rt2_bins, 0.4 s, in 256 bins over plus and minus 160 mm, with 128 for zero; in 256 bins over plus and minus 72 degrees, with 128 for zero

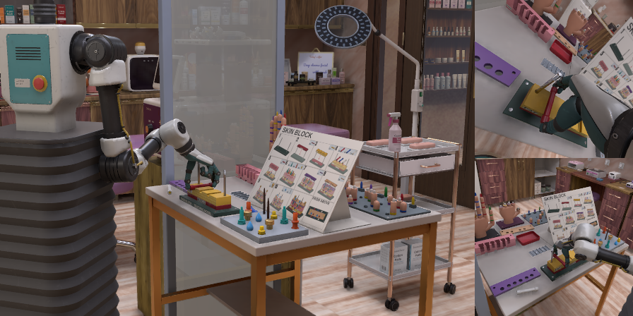R 389 -330 67, 0 0 -100, 70 -72 0, 84, tips 15 -2 124, 24 100 125, 6 93 125, -10 42 59, -21 40 54. Base. Camera -1681 -1116 588, 94 30 -19, 30 -95 0

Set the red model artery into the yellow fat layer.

0 128 128 127 128 128 128 0 128 118 127 128 135 127 128 138 128 128 128 130 128 128 130 128 128 128
